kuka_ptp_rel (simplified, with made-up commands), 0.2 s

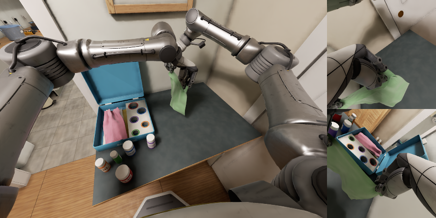R joints 81 54 -54 78 116 -79 -60, 725 -185 255, 18 3 -98, -17 99 0, 0, tips 17 42 134, 26 53 136, 7 51 136, -11 51 132. L joints 98 25 -70 99 91 -56 15, 549 -211 254, 0 0 -100, -15 99 0, 0, tips 18 -45 133, 30 -54 135, 7 -55 135, -12 -53 132. Torso joints 707. Base. Head -12 46. Camera 136 -18 556, 68 -14 -72, -20 -98 0

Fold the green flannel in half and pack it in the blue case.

R: PTP_REL {A1 0.01, A2 -0.04, A3 -0.03, A4 0.84, A5 -0.17, A6 0.40, A7 0.79}
L: PTP_REL {A1 -0.29, A2 0.73, A3 0.02, A4 1.04, A5 -0.20, A6 0.02, A7 0.31}
